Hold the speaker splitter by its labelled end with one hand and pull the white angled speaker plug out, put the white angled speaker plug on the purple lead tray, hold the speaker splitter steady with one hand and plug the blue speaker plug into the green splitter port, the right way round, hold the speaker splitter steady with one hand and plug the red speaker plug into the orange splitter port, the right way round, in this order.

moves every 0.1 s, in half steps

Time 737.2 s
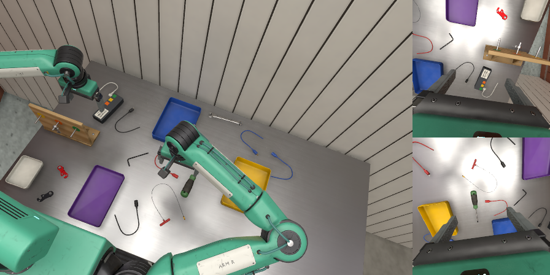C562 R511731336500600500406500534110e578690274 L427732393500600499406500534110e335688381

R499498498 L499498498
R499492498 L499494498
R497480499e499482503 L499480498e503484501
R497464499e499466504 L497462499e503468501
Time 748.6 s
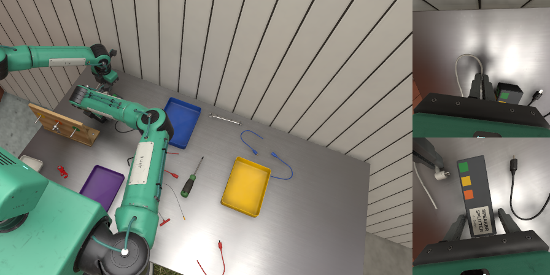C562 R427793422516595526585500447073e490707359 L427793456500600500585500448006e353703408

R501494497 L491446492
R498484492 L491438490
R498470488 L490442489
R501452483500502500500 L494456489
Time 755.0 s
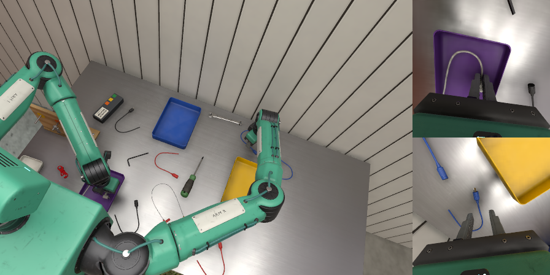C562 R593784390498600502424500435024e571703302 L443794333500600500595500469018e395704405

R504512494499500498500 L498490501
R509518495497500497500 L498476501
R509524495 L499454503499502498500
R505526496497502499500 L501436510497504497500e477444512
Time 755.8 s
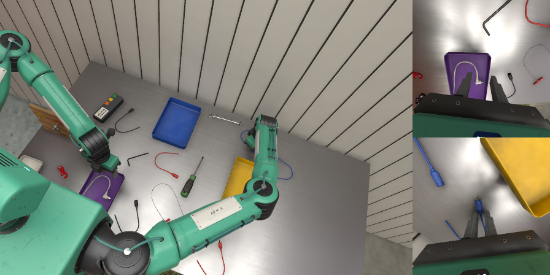C562 R595794389500600500423500436014e569707304 L448773346511598484587483455040e377689409

L537446601469538468500
L540446603469538464500
L540446603472538461500
L537446600474536460500
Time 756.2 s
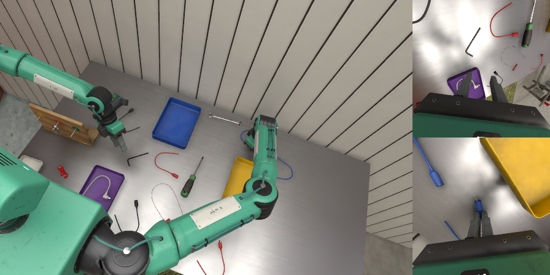C562 R595794389500600500423500436005e569708305 L457762369528586458564451441040e353693409

L537446600476534457500
L537446601477532455500
L535444602478530452500
L535444600480528452500
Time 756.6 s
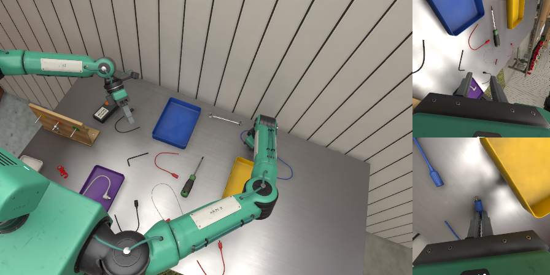C562 R595794389500600500423500436005e569708304 L465750391542566437530425441040e350705408

L534448590483524453500
L529456575484518459500
L521470552490512470500
L512482530494508483500
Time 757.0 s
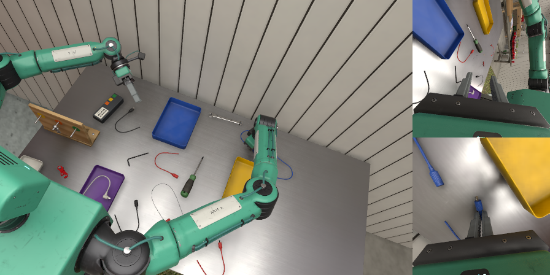C562 R595794389500600500423500436005e569708304 L471742406549547427502415447040e358713407

L503490510498504492500
L500494500
L499498496
hold
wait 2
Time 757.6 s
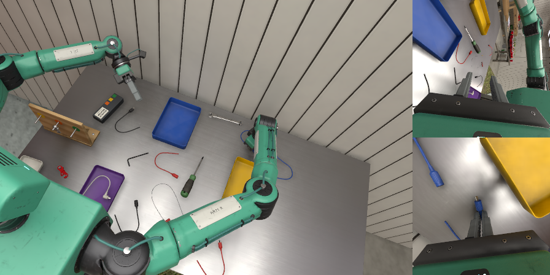C562 R595794389500600500423500436005e569708304 L471741407549545426500415448040e360714407

R497494499 L503504491
R497488499 L511508482
R497470499501498502500 L521516468
R495448497503496501500 L526520462
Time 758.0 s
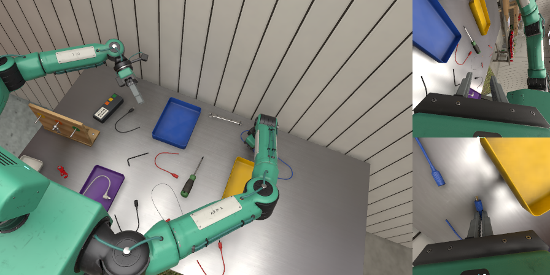C562 R595792389500600500424500435005e570707304 L474743404549545426500415448040e361715407

R485420501509490503500e517462475 L524520465
R473402502516482505500e522452459 L517512474
R453394503526472508500 L508506485
R432400503535464512500
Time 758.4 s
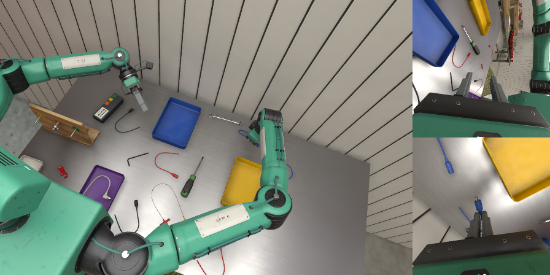C562 R590773390496599512432506427005e575697293 L478747398549545426500415448040e363718406

R409416504541458510500
R392436504544456507500
R379458504546458504500e512508435
R370472502547458503500e509510449
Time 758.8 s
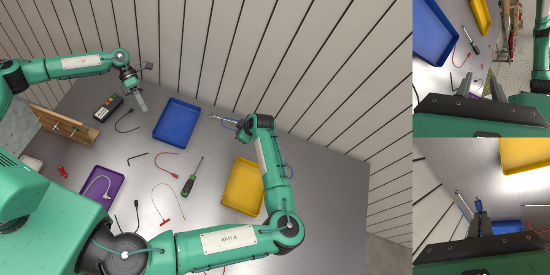C562 R569759390484591539457529415005e579696277 L478747398549545426500415448040e363718406

R364480502550460498500e507514456 Le507496502
R363488500551462496500e503518465
R365488500551464494500 L497496499
R365492498552466491500
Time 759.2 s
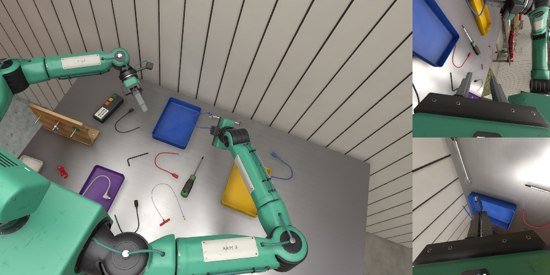C562 R541756391473573563482560422005e580699268 L478747398549545426500415448040e363717407

R369490498551470490500
R370492496551474488500
R374492495551476488500
R383492496546480487500
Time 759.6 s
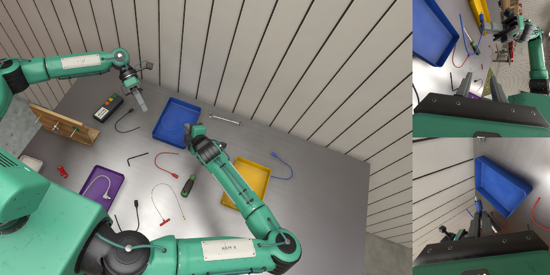C562 R515755391465550579502585447005e579709268 L478747398549545426500415448040e363717407

R387492495546482485500
R391490495548486485500
R393492495549488484500
R397492494548492485500
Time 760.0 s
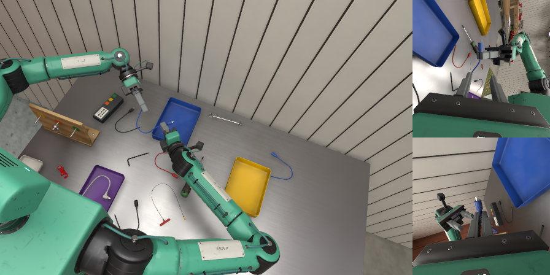C562 R492753390460526588517596479005e571734269 L478747398549545426500415448040e363717407

R406494495543494484500
R429496496532498488500
R455498498521500493500
R478498497511500496500
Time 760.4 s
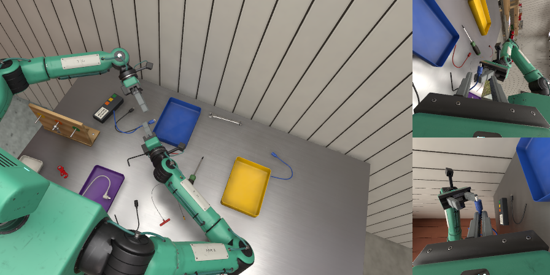C562 R477752390459508591526597503005e559754269 L478747398549545426500415448040e364717407

hold
hold
hold
hold
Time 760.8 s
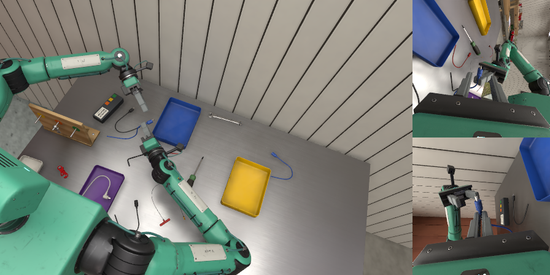C562 R476752390459507591526596505005e558756268 L478747398549545426500415448040e364717407

hold
hold
hold
hold
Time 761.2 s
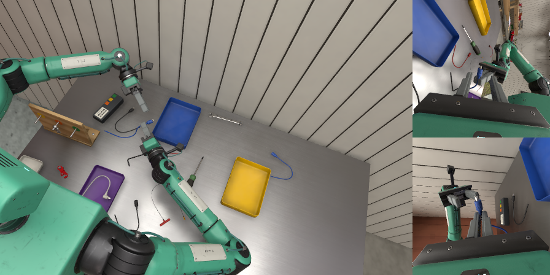C562 R476752390459507591526596505005e558756268 L478747398549545426500415448040e364717407

hold
hold
hold
L500502494500502500486
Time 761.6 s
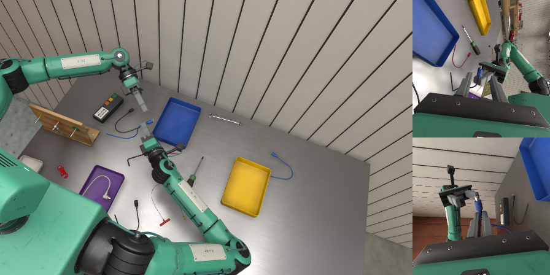C562 R476752390459507591526596505005e558756268 L478747398549545426500415448040e363717407

L500506487
L504514480499502498500
L506518475499504498500
L508518472
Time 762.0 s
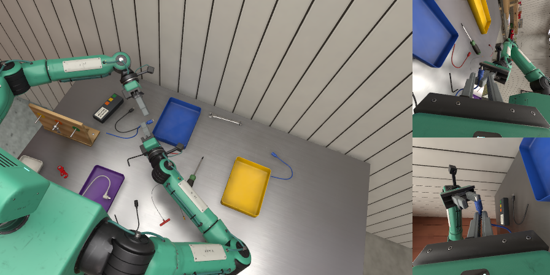C562 R476752390459507591526596505005e558756268 L479750395548545425498414448026e365719406

L510516472
L508514474
L508510479
L505504488502500499500
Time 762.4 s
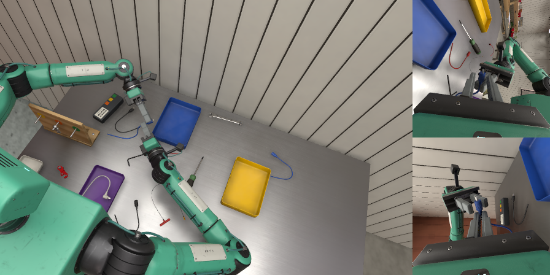C562 R476752390459507591526596505005e558756268 L482753390548544424498414448026e366721406

L500502494
hold
hold
L499498498500500500474
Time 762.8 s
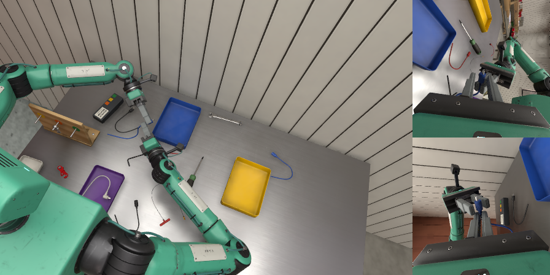C562 R476752390459507591526596505005e558756268 L482754389548545424498415448026e366722405

hold
hold
L497498499
R497498499
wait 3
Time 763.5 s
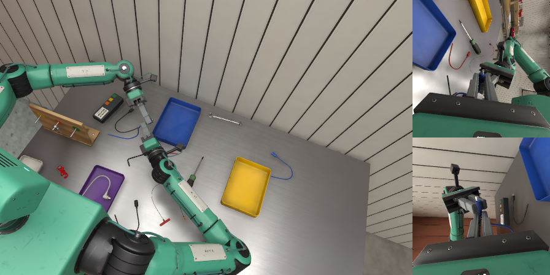C562 R476753390459507591526596504005e558756268 L482753389548545424498415448013e366722406

R499498498500500500519
hold
hold
hold
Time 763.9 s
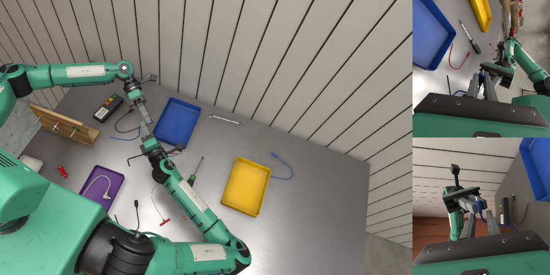C562 R476752390459507591526596504024e558755268 L482753389548545424498415448013e366722406

hold
R499500496
R502498487 L496498499
R508496474 L492498502502502499500
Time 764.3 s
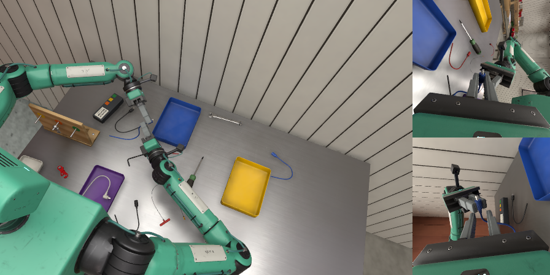C562 R477753388459507591526596504024e558755267 L481754390548545424498415448013e366722406

R509498463499500496500 L480496515509506501500
R504502461496502493500 L462496533516510503500
R489512480489506485500 L440498555525516505500
R464524514481508473500 L421500574533522506500
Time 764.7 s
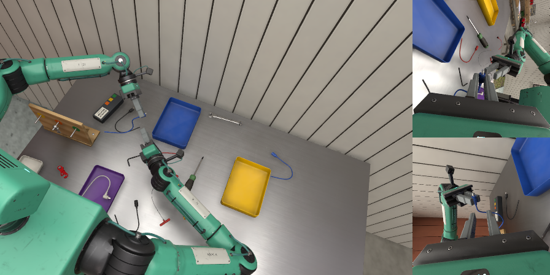C562 R477754383463516591534594498024e561752264 L472753398540556428494423437013e363717407

R443532546473510463540 L409500589539526508500e480444511
R427542568466512454540 L404504592539528508500e482442510
R420546577461510452540 L402506593537530511500e485448507
R416546578459508450540 L400504594538532513500e491460505
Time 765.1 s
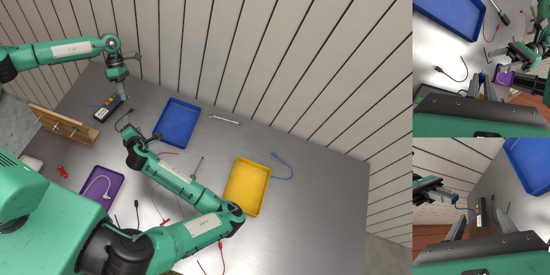C562 R462764398480548585561575473078e554750298 L453754419521577440483442420013e358706409

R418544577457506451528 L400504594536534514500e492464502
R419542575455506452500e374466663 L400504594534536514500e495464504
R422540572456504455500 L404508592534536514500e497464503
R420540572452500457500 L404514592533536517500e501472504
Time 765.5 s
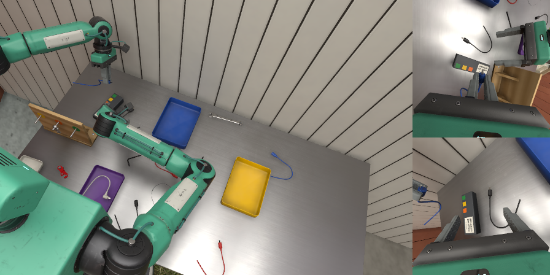C562 R445774414504576565579537452096e528743333 L432756439500591458466460415013e355698409

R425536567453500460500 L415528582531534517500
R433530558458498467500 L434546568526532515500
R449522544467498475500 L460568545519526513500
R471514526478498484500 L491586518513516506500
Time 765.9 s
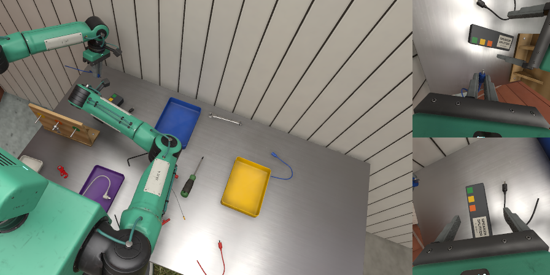C562 R431780426522589541585503447096e499734351 L419768452485595473452469418013e355698409

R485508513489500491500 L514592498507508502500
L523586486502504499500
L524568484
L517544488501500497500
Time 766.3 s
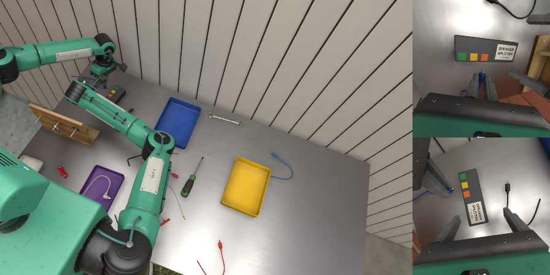C562 R430781427524589538585500447096e493732352 L423785450484595475450470419013e360706409

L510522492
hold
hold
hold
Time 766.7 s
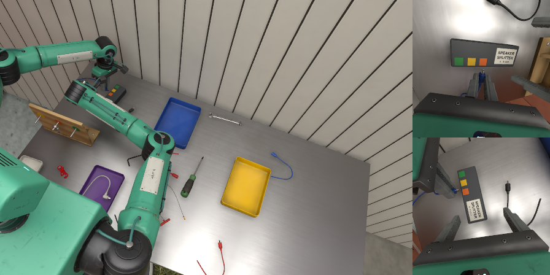C562 R430781427524589538585500447096e493732352 L424787450485596476450471418013e361708409

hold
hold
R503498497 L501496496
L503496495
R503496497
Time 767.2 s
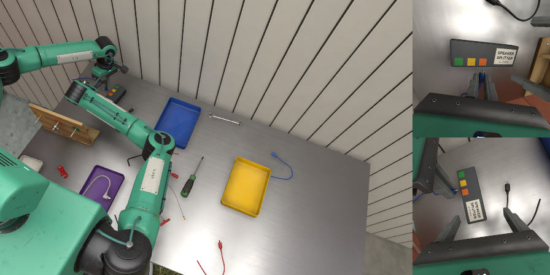C562 R431781427524589538585500447096e493732352 L424786450485596476450471418013e360708409

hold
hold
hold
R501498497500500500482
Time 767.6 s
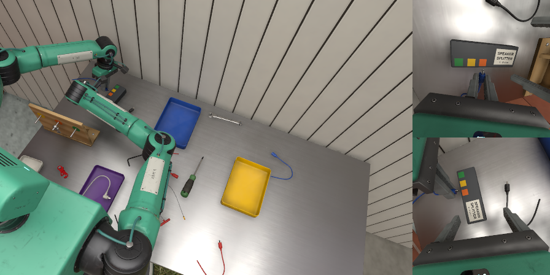C562 R431781427524589538585500447092e493732352 L424786450485596475450471418013e361708409

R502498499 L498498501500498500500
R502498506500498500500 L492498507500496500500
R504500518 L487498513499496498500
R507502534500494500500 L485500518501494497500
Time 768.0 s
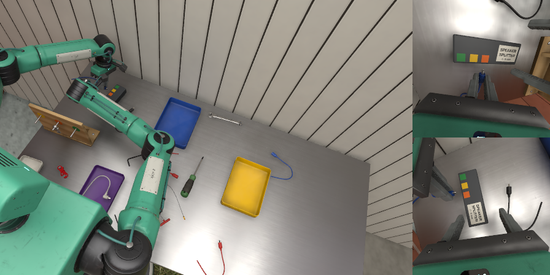C562 R431781430524589538585500448078e492731353 L422787452486596475452471417013e360708409

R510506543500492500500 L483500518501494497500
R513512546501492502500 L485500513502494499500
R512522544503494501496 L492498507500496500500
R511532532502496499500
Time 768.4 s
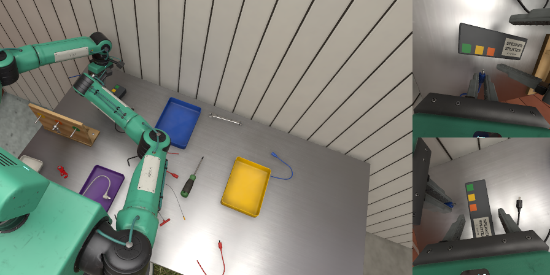C562 R434785441522589540588500452074e489730353 L420787455488596474455472415013e359709408

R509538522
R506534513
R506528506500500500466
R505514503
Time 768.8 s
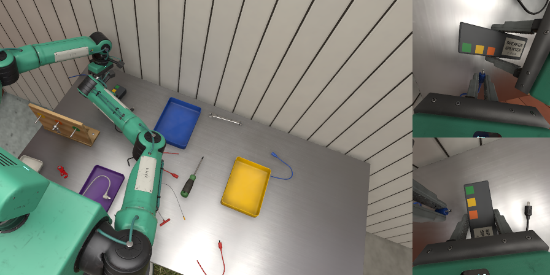C562 R435792444522589539588499453053e485732353 L420787455488596474455472415013e359709408

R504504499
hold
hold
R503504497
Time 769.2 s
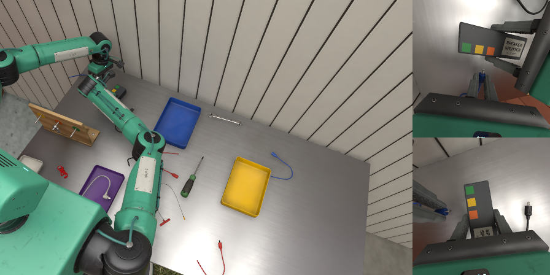C562 R435792444522589539588500453053e484732353 L420787455488596475455472415013e359709408

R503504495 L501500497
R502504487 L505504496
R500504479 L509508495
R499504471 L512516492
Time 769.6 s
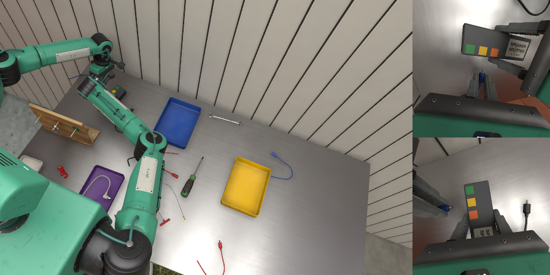C562 R434792442522589540588500453053e486733353 L421789455488596474455472416013e360709408

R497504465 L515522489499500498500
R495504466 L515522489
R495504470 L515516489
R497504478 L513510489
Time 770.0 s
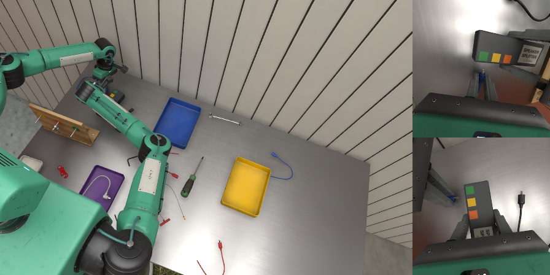C562 R434792436522589540588499453053e489735351 L424793453489596474454472416013e363712408

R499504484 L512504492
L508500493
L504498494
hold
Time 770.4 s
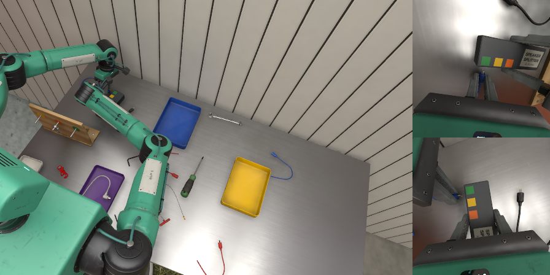C562 R433792435522589540588500453053e490735351 L425794452489596474454472416013e364713408

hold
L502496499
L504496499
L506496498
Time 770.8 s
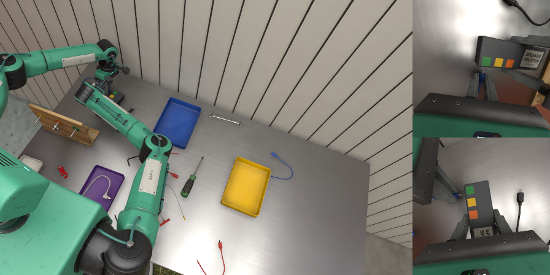C562 R433792435522589540588500453052e490735351 L426794452489596474454472416013e364713408

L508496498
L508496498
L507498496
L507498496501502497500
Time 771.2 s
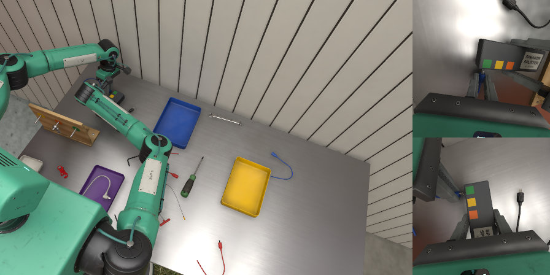C562 R433792435522589540588500453052e490735351 L427794452489596474454472416013e365713408

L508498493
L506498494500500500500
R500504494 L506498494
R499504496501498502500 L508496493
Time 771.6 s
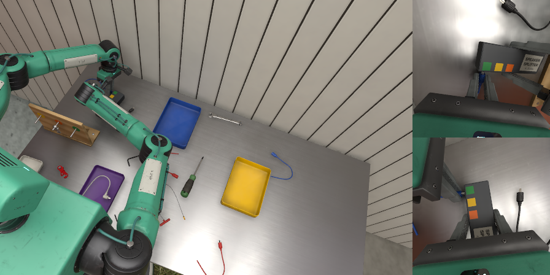C562 R433792435522589540588499453053e490735351 L428794452489596474454472416013e366713408

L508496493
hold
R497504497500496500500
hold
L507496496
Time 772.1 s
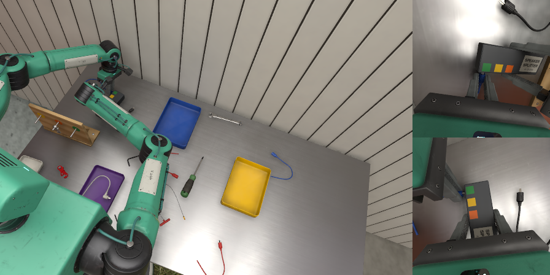C562 R433792435522589540588499453052e490735351 L428794452489596474454472416013e366713408

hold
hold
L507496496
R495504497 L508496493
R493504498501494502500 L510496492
